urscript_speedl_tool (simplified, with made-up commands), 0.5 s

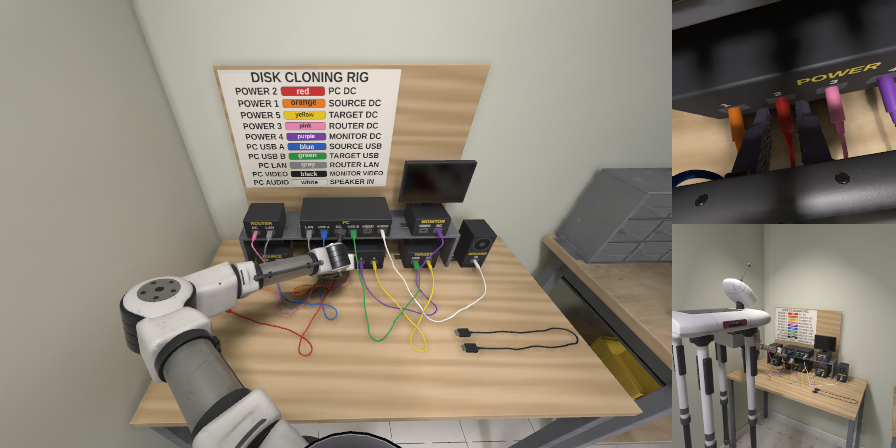R -4 626 579, -1 79 62, 100 0 2, 23. Base. Camera 671, 0 61 79, 100 0 0

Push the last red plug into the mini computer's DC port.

speedl(in_tool([-0.044, 0.000, -0.159, 0.00, -0.01, 0.00]), a=5)
rq_move(203)
set_base([-0.001, 0.000, 0.000])
